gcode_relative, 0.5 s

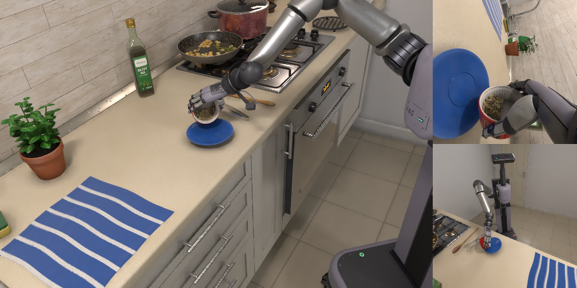R 626 -304 74, 19 -48 -85, 98 7 18, 81, tips 12 -4 104, 18 94 101, 4 90 106, -10 87 103. Camera 743 708 695, -11 -79 -60, -98 19 -8

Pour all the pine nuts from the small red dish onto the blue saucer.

G91 G1 X-0.6 Y9.1 Z-1.8 A-11.5 B5.8 C0.6 S68.3
